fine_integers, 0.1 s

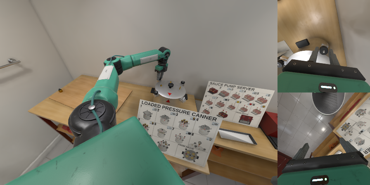R 397 -148 1146, 0 0 -100, 0 100 0, 110. L 625 552 1018, 0 -1 -100, 98 18 0, 37. Base. Head 57 41. Camera 101 72 1454, 40 63 -66, 84 -54 0
39720,-14806,114591,5,-31394,23,11000,62489,55200,101780,20053,24153,-79,3680,0,0,0,9990,7194

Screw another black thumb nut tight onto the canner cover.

39722,-14804,114591,4,-31386,3,11000,62477,55191,101773,13603,28277,-83,3680,9,-18,1,9974,7196
